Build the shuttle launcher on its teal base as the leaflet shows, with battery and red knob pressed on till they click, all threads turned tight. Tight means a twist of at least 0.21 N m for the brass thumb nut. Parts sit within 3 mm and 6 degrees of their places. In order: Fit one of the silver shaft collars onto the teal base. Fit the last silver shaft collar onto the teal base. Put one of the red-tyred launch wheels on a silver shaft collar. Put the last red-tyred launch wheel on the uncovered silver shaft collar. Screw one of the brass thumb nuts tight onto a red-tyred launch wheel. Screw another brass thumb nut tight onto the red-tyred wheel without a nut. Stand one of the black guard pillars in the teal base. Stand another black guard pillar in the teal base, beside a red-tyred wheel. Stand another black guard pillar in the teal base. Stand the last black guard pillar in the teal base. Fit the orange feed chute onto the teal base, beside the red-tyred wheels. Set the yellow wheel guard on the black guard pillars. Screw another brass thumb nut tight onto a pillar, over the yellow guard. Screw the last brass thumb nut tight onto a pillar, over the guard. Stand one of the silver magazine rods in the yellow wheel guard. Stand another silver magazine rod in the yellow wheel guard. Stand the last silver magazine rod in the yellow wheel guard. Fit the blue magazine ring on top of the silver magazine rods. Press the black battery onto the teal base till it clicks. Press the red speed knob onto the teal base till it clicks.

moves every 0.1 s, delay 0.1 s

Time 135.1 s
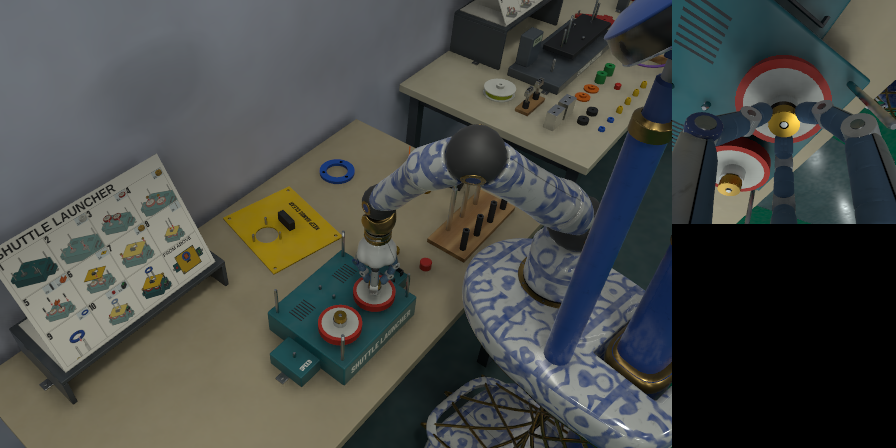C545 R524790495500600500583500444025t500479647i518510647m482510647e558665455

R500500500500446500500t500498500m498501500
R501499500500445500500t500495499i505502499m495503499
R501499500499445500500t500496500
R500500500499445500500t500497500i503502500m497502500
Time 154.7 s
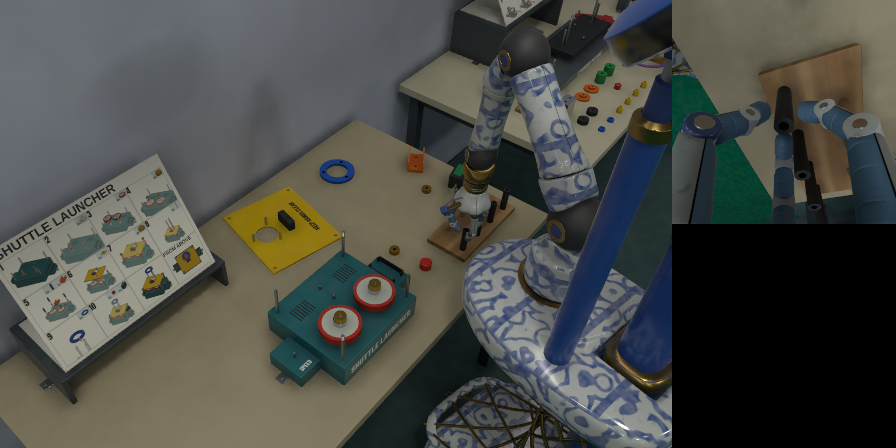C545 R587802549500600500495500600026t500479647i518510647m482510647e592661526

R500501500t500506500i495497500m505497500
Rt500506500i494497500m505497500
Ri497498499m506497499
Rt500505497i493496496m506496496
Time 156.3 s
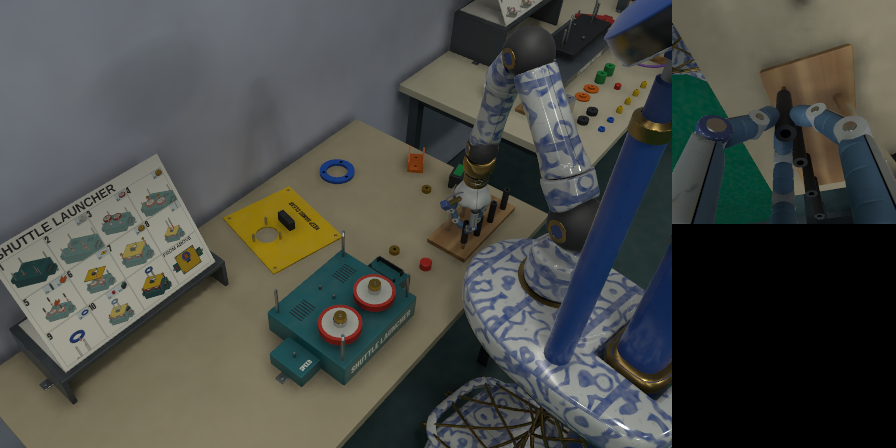C545 R586794548500600501495499600011t500487646i513507647m488506646e592656519

R472452485500499500500
R466454482
R460459479m515494492
R455470476499499499500
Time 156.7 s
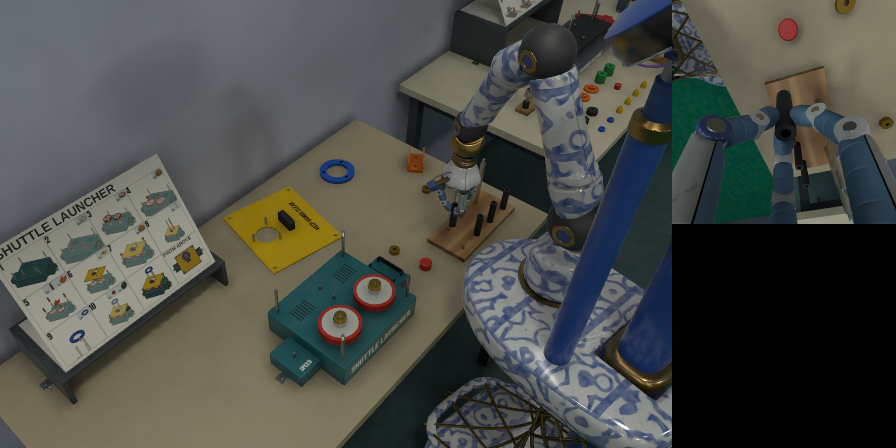C545 R574773542499600501494499600011t500487646i513507647m488506646e594645498

R451480473
R447489471500499500500
R446496471
R446500471i484490490m515494492
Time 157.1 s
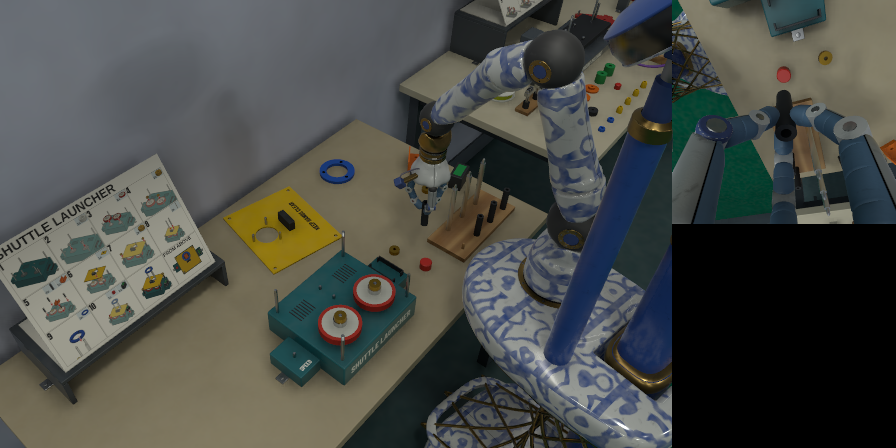C545 R552764530500600502493498600011t500487646i513507647m488506646e592643489

R446500470
R447500470500499501500
R446500471
R446500471500499501500
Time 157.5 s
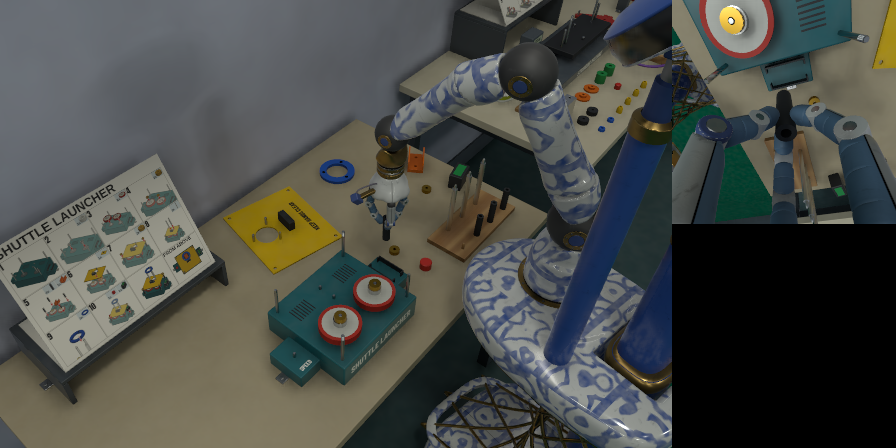C545 R528763517501600502492498600011t500487646i513507647m488506646e580647485

R446501471
R447501471500499501500
R447500471
R446500471500499501500
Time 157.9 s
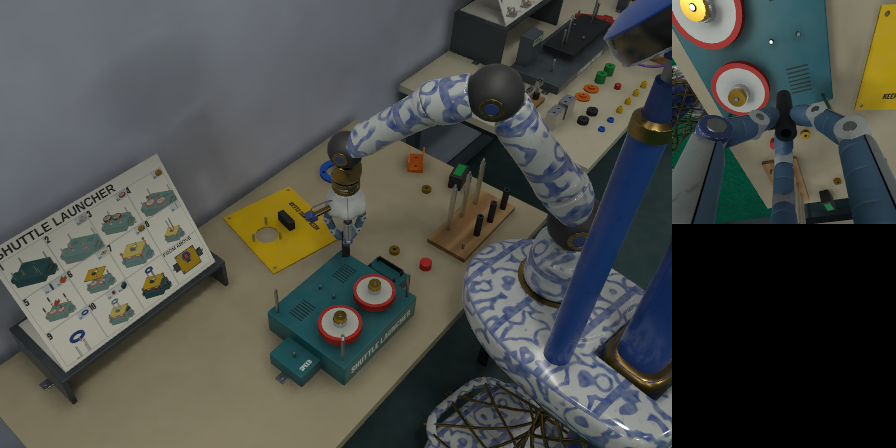C545 R504763504501600502491498600011t500487646i513507647m488506646e567655481

R447501472
R449501473500499501500
R455500476
R463501481
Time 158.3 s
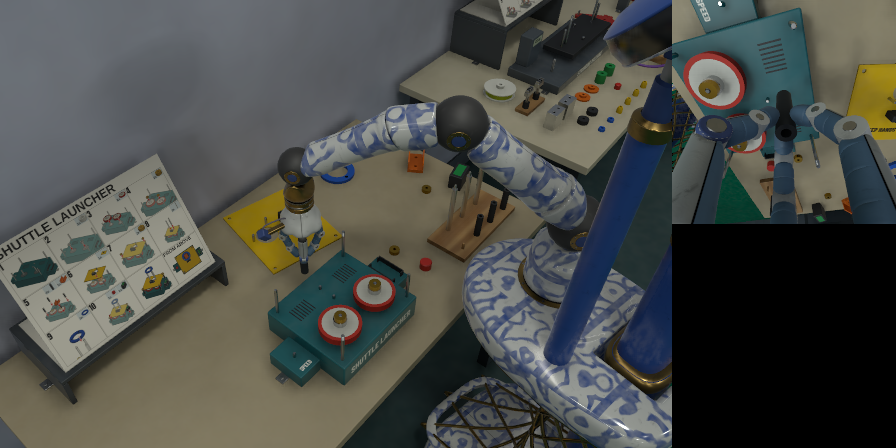C545 R481763492501600502490498599011t500487646i513507647m488506646e553668476

R471503486
R483507492i484489490m515495493
R492509496
hold
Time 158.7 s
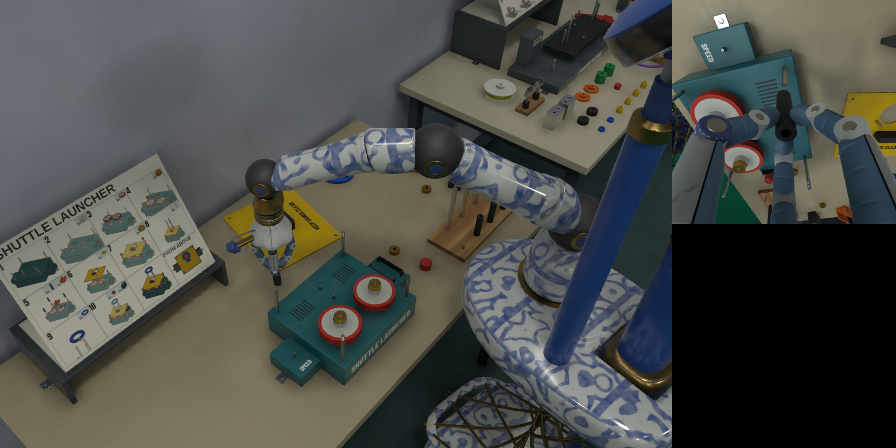C545 R468765485501600502490498599011t500487646i513507647m488507646e545679474

R500501500500499501500
hold
hold
R500500500i483491490m514493492
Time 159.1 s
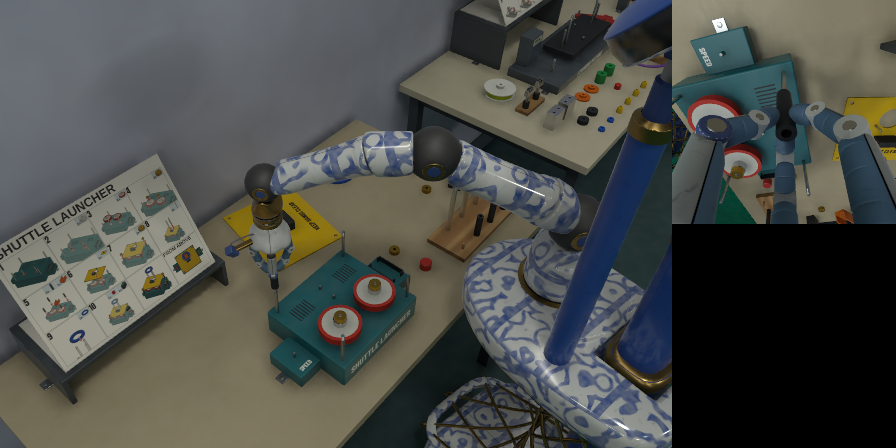C545 R467766484500600502489498599012t500487646i514506647m489508647e545680474

R500501500
R501503500501500501500
R501504500i482492490m514492492
R500504500501500501500
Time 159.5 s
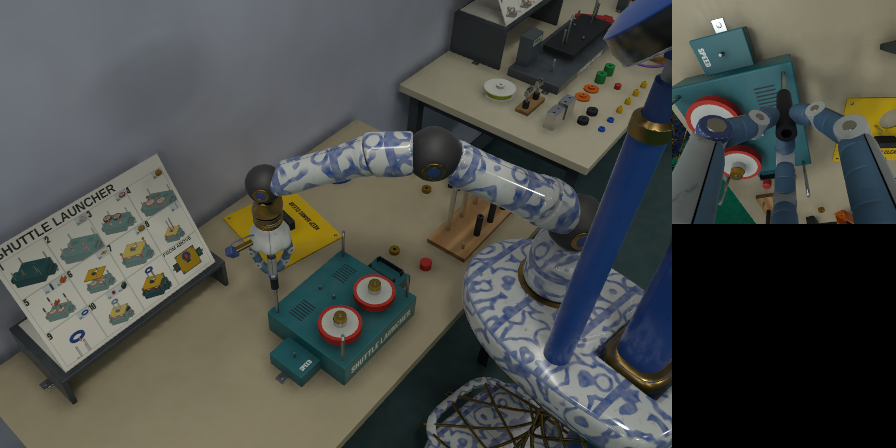C545 R467767484499600503489497599012t500487646i514506647m489508647e545680474

R500504500
R500504500
R500504500
R500505500
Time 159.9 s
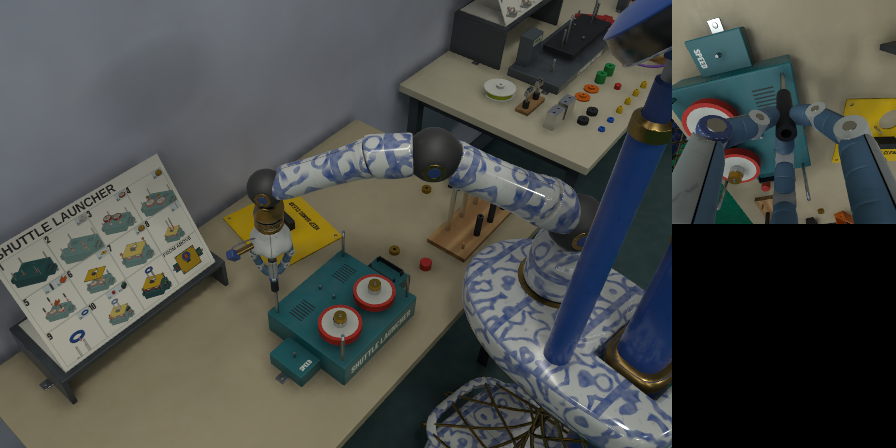C545 R467769484498600504489496599012t500487646i513507647m489507647e545680473

R500504500
R500503500
R501502500
hold
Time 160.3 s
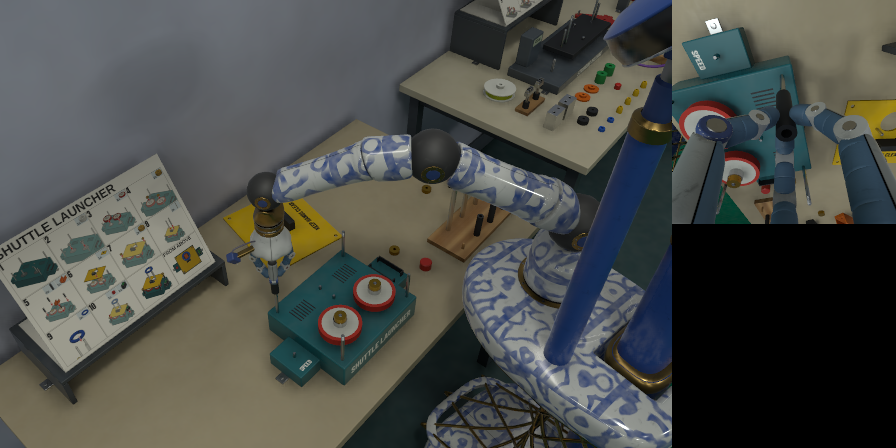C545 R467771484498600504489496599012t500487646i513507647m489507647e544681473

Rt501511495i482492490m514492492
hold
R500501500
R500508500
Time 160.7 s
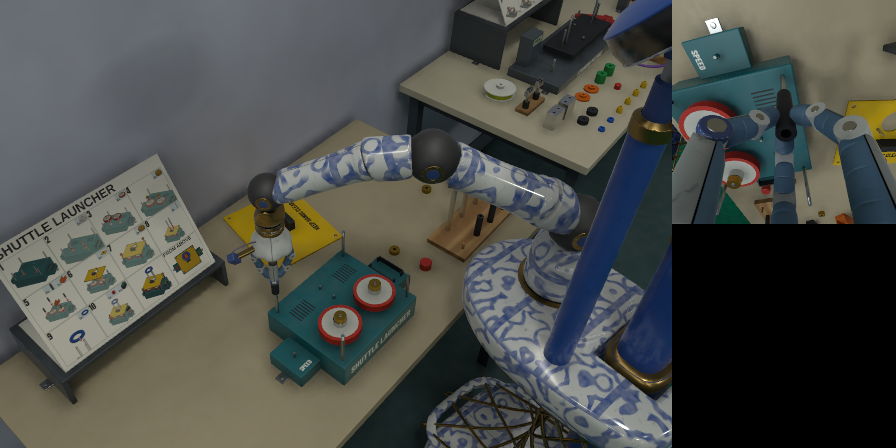C545 R467771484498600504489496599011t500487646i513507647m488507647e544681473

R500516500
R499524501
R500529501
R500527501500500500500
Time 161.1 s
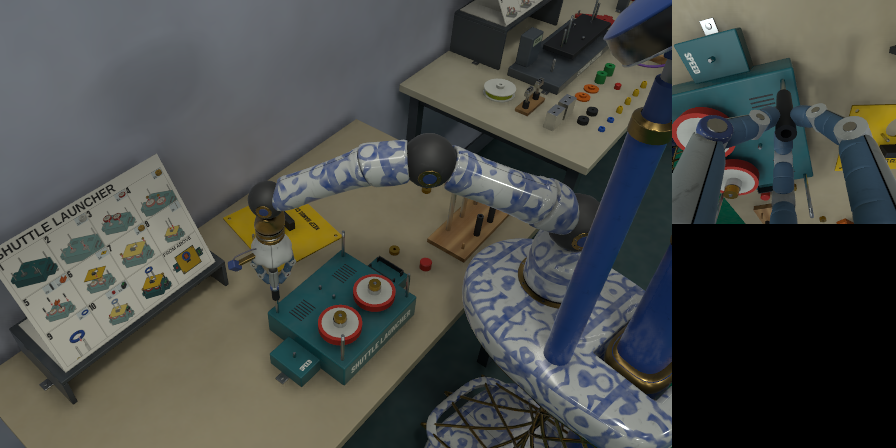C545 R467778484499600504489496599011t500487646i512508647m488506647e543684473

R500523500
R499515500
R500509500t501509495i485491491m513496493
R500504500t501507497i487492492m511497495
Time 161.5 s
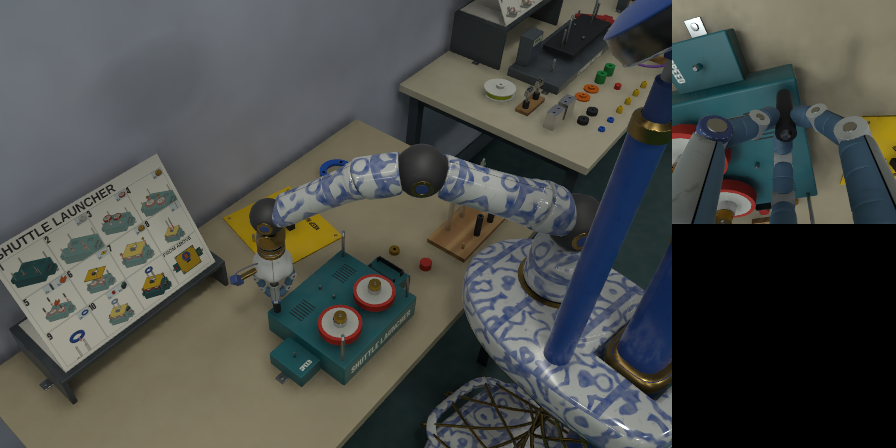C545 R467788484499600504489496599011t500487646i512508647m488506647e540690474

Rt501507497
R500500501t501507497i487491492m511497495
Rt501507496
R500500500t501507496
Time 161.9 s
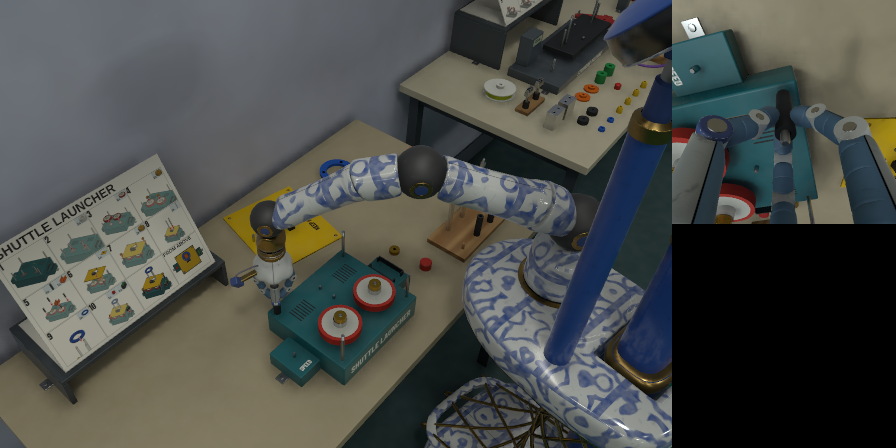C545 R467790484499600504489496599012t500487647i512508647m487506647e540690474

hold
Rt500504499i493496497m506499498
R500499500t500500501i499500500m500499500
R500498500t500499500i501501500m499500500
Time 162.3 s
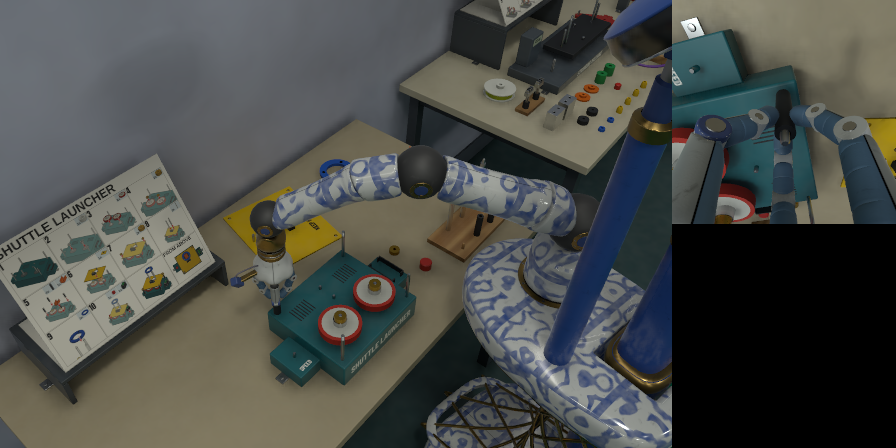C545 R467790484499600504489496599013t500486647i513507647m487506647e540690474

Rt500499500i501501500m499501500
R500494500t500498499i502501499m499502499
R500487500t500497499i502501499m498502499
R501477501500501500500t500492499i507504499m493505499
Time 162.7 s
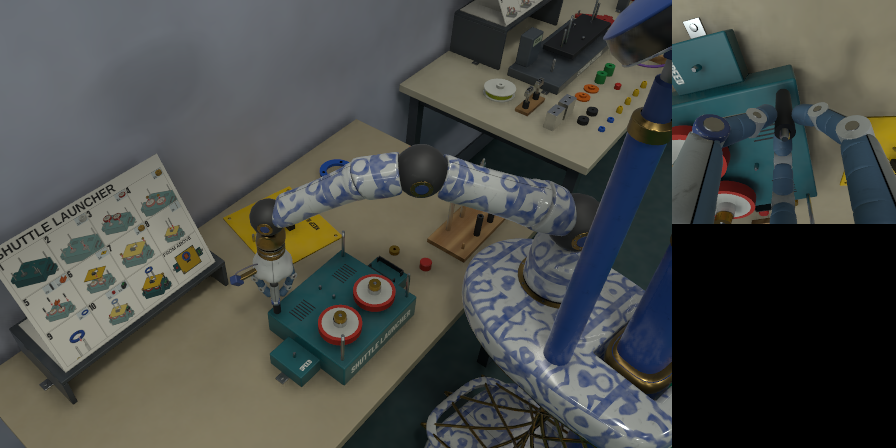C545 R467788484499600504489496599017t500484647i514509647m485507647e540689474

R502465501t500488500i511506500m489507500
R508465504500501499500
R517474510500502499500m495504500
R529485518500502500500i502501500
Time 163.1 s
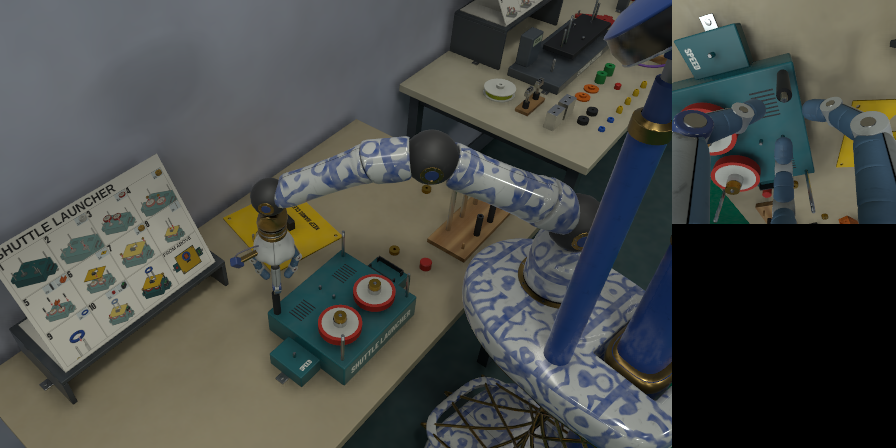C545 R470774486499600504491496599040t500472646i524514647m476514646e544682474

R541493525500502500500
R549498529499502499500
R551500531499503499500
R552500532500503499500
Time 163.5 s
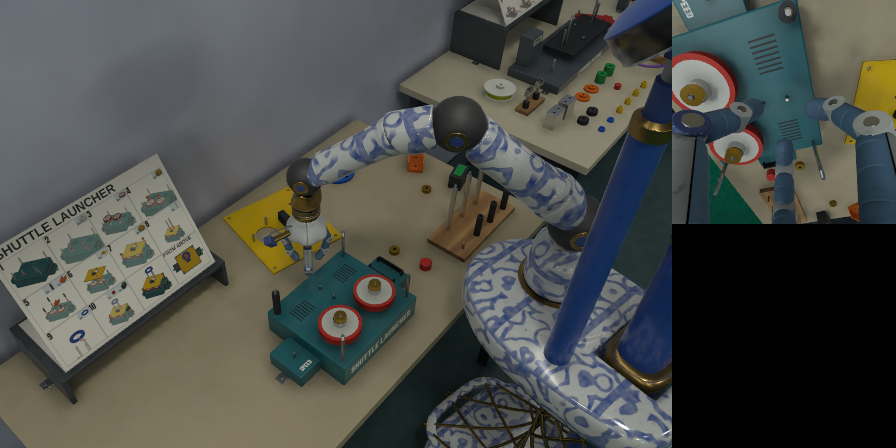C545 R488772497498600503494497600042t500471647i525515647m475515646e554667478

R553499531500502499500
R553499531500502499500
R553499532500502499500
R552500531499502498500
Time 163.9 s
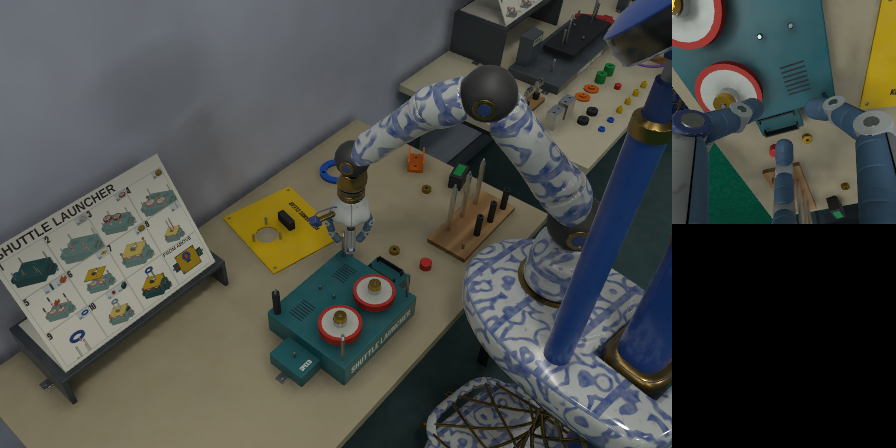C545 R512771511498600503497497600042t500471647i525515647m475515646e567655484

R552500531499503498500
R551500531500503499500
R552500531500502499500
R552500532500502499500
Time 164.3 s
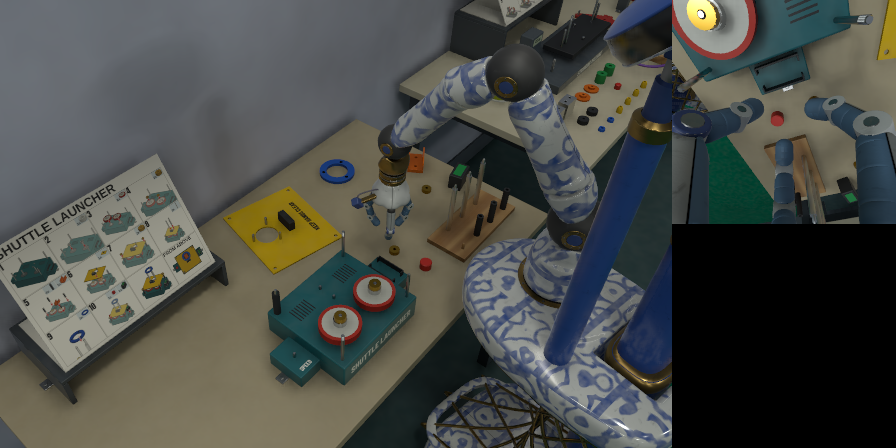C545 R535772525499600502501498600042t500471647i525515647m475515646e578649490

R552500532500503499500
R551499531
R552499531499502499500
R553500532499503499500
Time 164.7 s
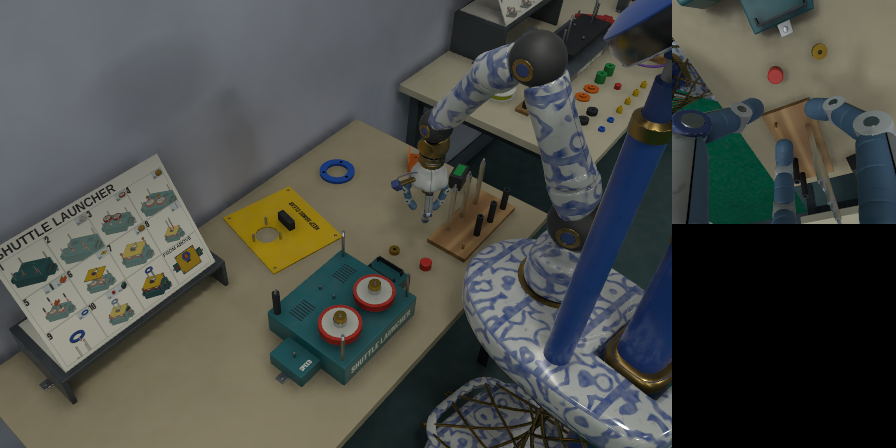C545 R558771539499600502504498600042t500471647i525515647m475515646e588646496

R552500532500503500500
R551500531500502500500
R550500530500502499500
R546503528500502499500
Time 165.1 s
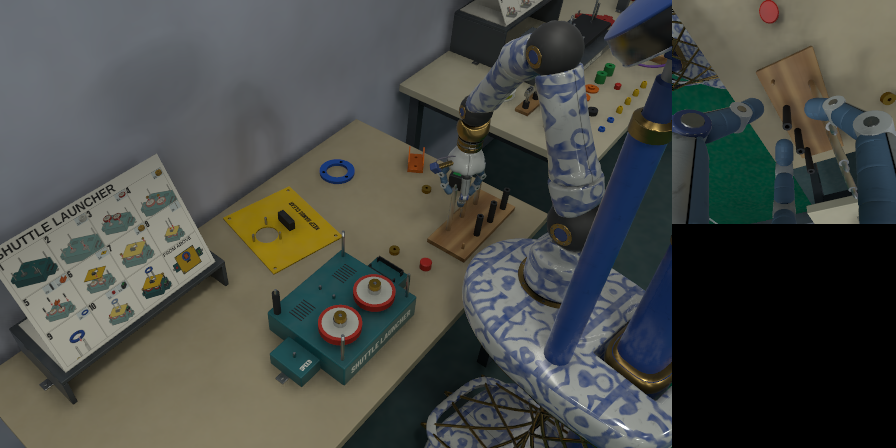C545 R582772553499600501508500600042t500471647i525515647m475515646e597645503

R539508524500502499500
R529519517500502499500
R516532510501502499500
R507539505501502499500
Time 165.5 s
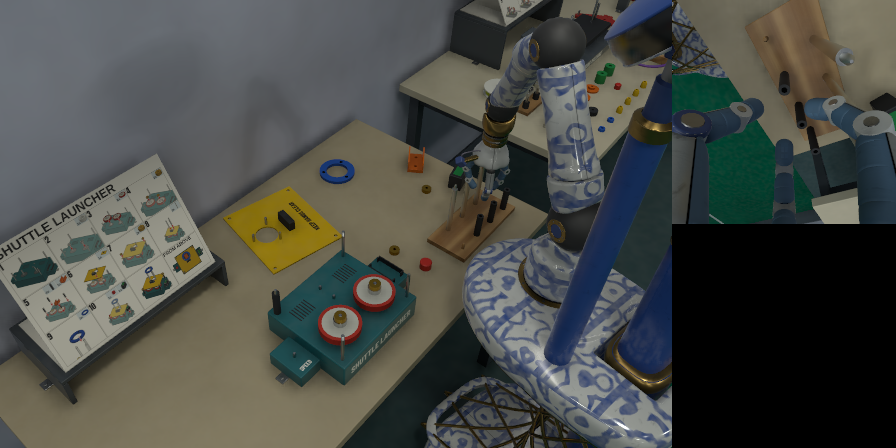C545 R598780562500600500511500599042t500471647i525515647m475515646e600651516

R502536501500502500500
R500529500
R500519500
R500510499
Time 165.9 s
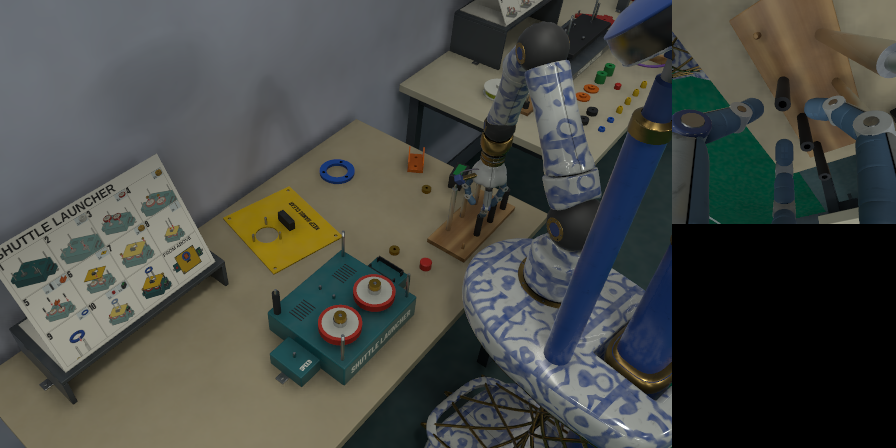C545 R599793563500600500513500599042t500471647i525515647m475515646e599657525

R500504499
hold
hold
hold
R500505500t500505500i496497500m503498500
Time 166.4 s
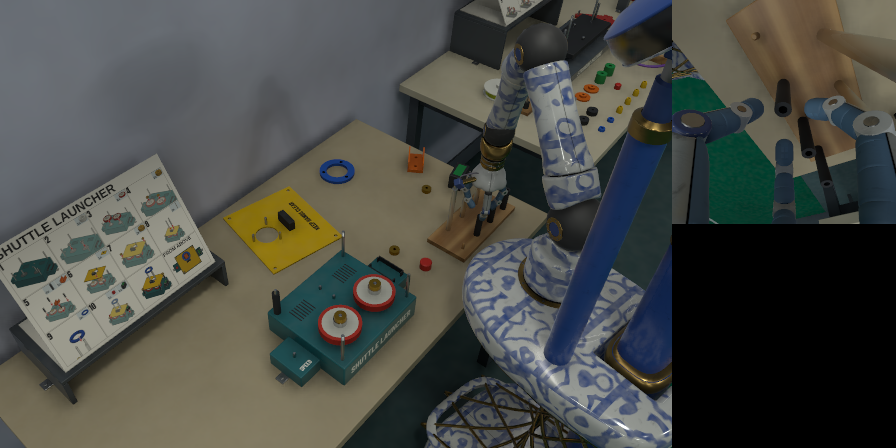C545 R599794562500600500513500599042t500471647i525515647m475515646e599659527

R500511500
R500515500t500505500i496497500m503498500
R500516500t500505500i496498500m503498500
R500513499t500505500i496498500m503498500
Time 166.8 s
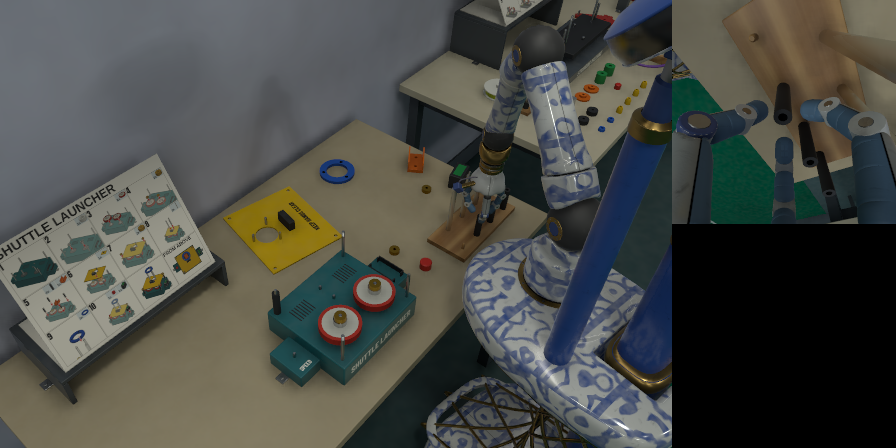C545 R599799563500600500513500599034t500476646i522512647m478513646e599662530

R500508499t500505500i496498500m503498500
R500504499t500505500i496498500m503498500
Rt500505500i496498500m503498500
Rt500505500i496497500m504498500
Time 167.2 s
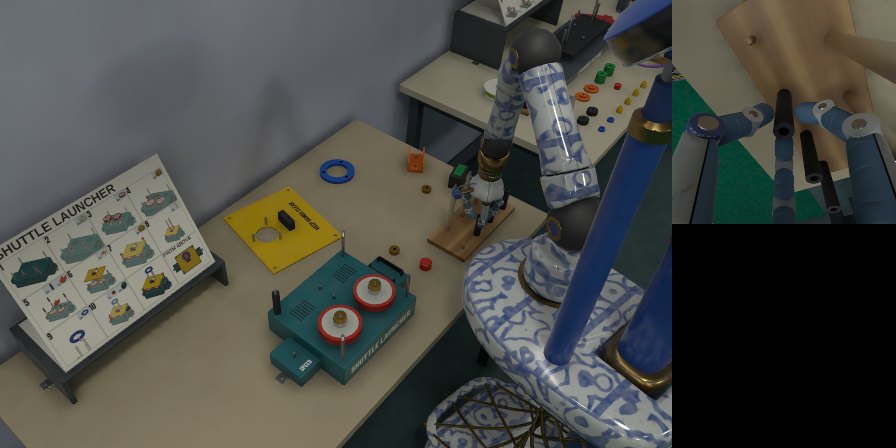C545 R599803562500600500513500599024t500482647i517510647m481511646e599664533

Rt500505500i496497500m504498500
Rt500505500i495497500m504498500
Rt500505500i495498500m504498500
Rt500502499i497498498m502498499
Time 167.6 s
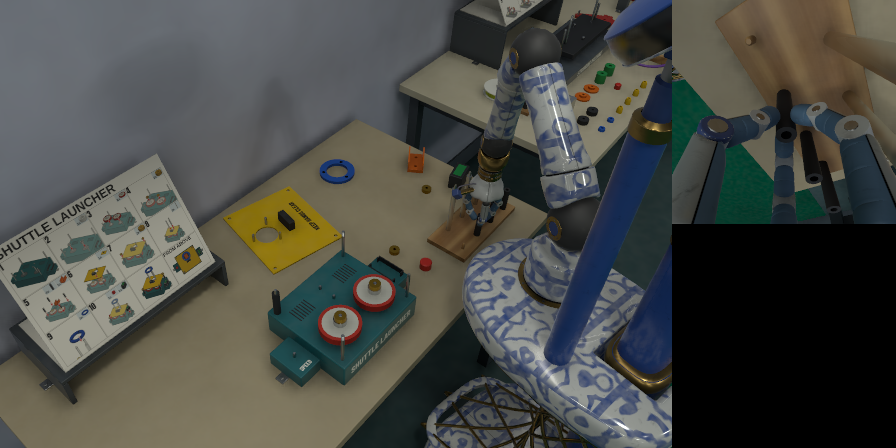C545 R599803562500600500513500599014t500488647i513507647m485509647e599664533

Rt500506496i491495494m508495495
Rt500510494i486492491m514492492
Rt500512493i485492491m515492491
Rt500511494i486492492
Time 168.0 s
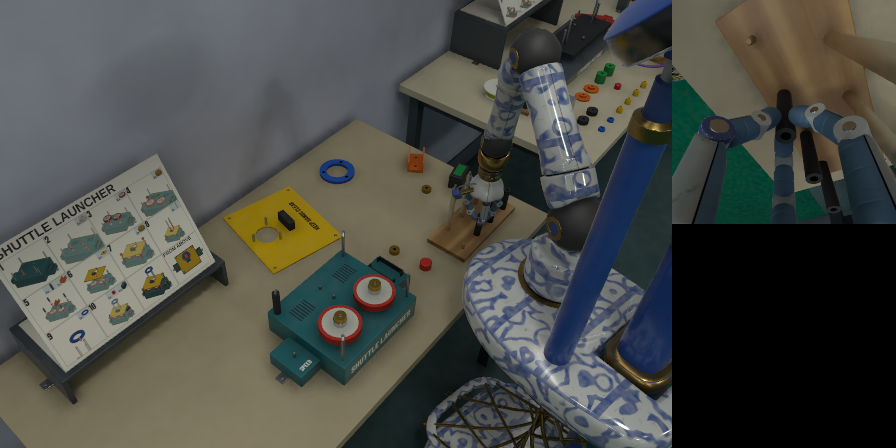C545 R599803562500600500513500599011t500489646i512506646m485508646e599664533

hold
R501498500
R500490500
R499480499
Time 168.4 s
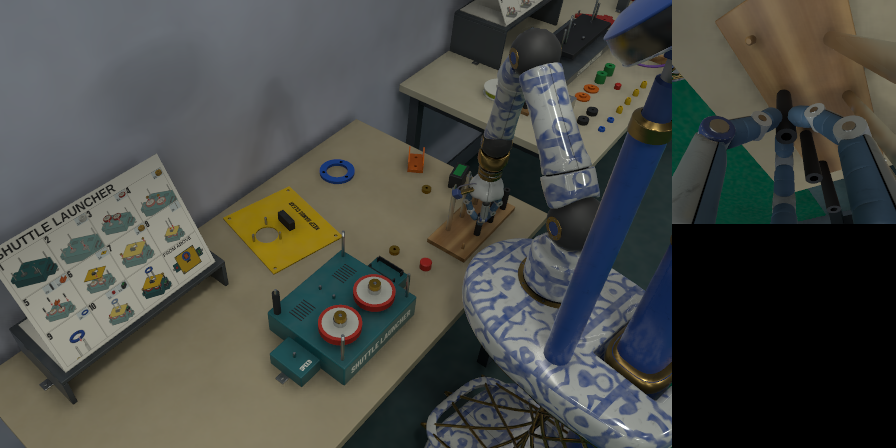C545 R599803562500600500513500599011t500489646i512506646m486509646e599664533

R495467495
R489456490500500499500
R484448485
R480446482
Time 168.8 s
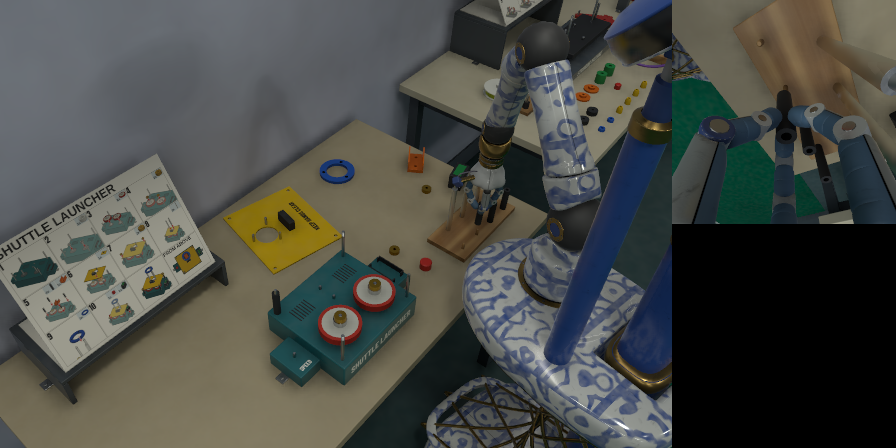C545 R596789560500600501513499599011t500489646i512506646m486509646e598654521

R477447479
R474450476500501499500
R468457471
R463465466
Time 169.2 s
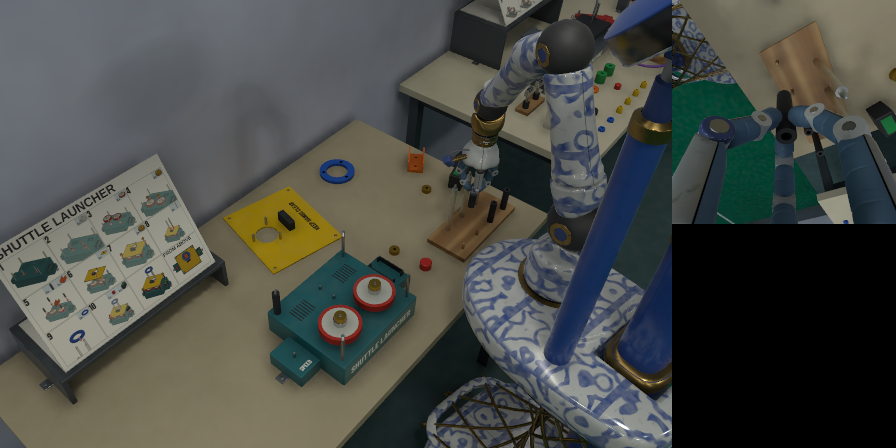C545 R586765551500600502514498599011t500489646i512506646m486509646e601642498

R459476462
R456486460
R454494458
R455498457
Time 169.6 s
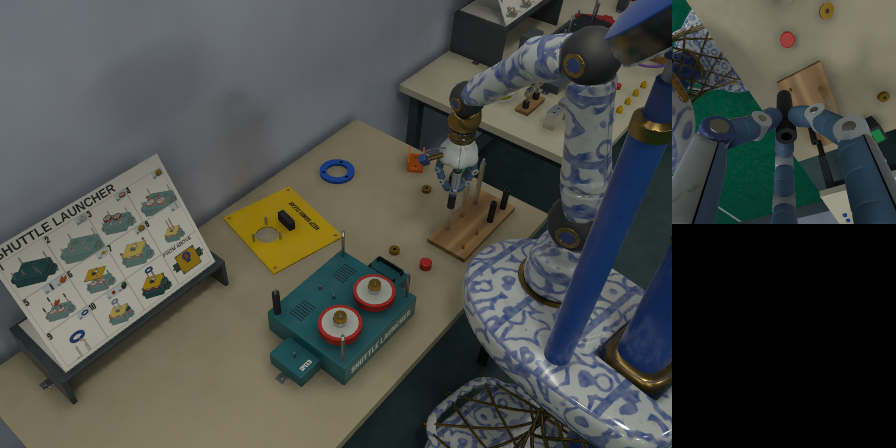C545 R568754535501600502514498599011t500489646i512506646m486509646e606639485

R457500454500500500500
R460500452
R463500450
R465501448i486494492m514491492
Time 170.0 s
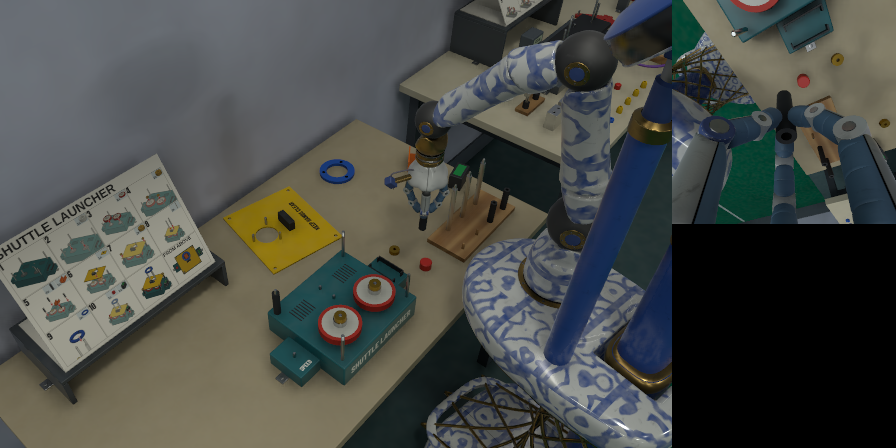C545 R549753515502600503514497599011t500489646i512506646m486509646e602639481

R467501447499501500500
R468500445
R468502445500500500500
R467504447
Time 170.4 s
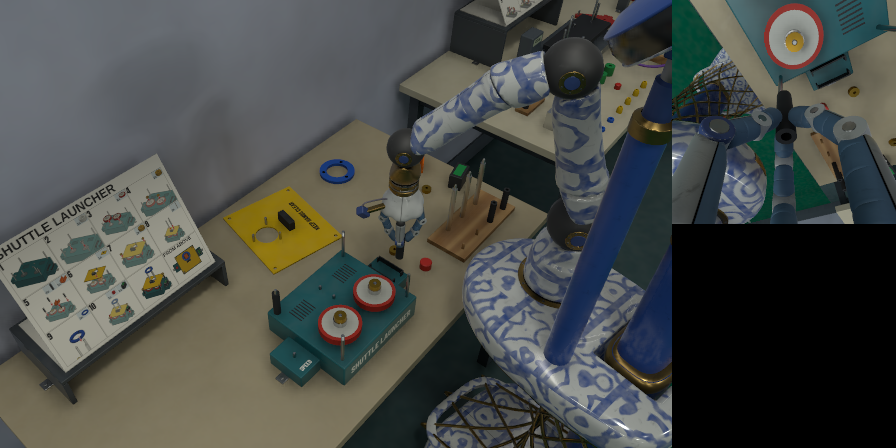C545 R534754492502600503515497599011t500489646i511507646m486508646e596640478

R464506448
R463508450e468513484
R463509453
R465510457
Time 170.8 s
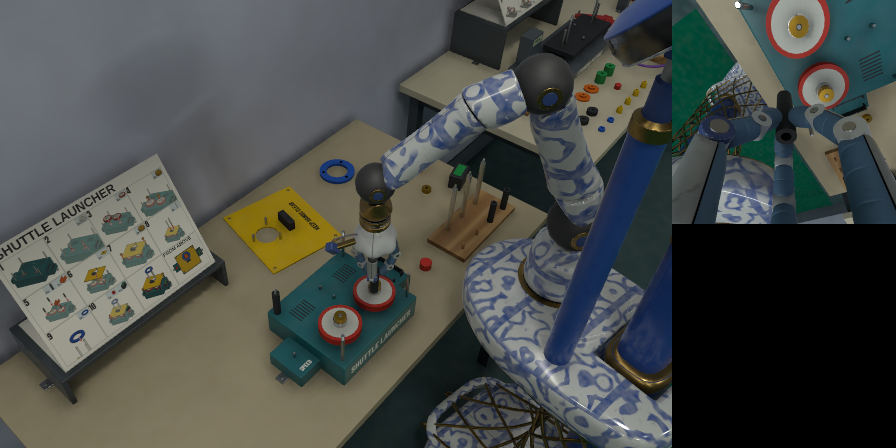C545 R519756469502600503515496599011t500489646i511507646m486508646e582645472

R471509465500500501500
R478509473
R486510483t500508496i489494494m512493494
R494511493t500509495i487493493m514492492
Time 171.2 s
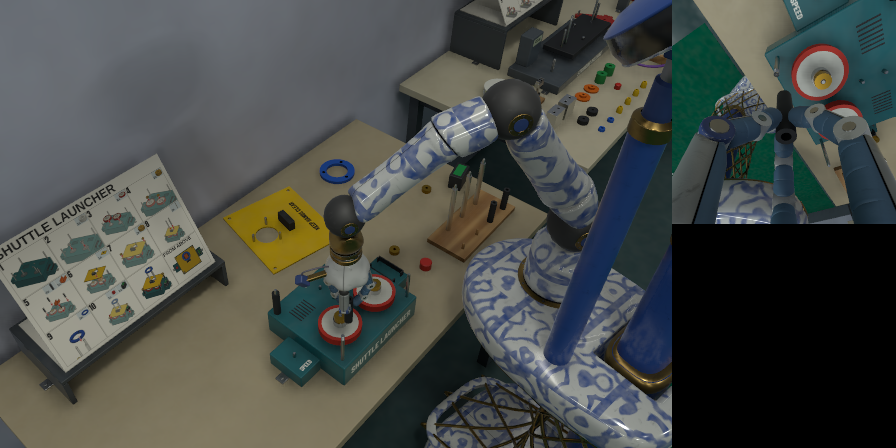C545 R506760453502600504515496599011t500489646i511507646m486508646e571652466

R499507498t500508496i489494494m513493493
Rt500507497i491495496m510494495
hold
hold
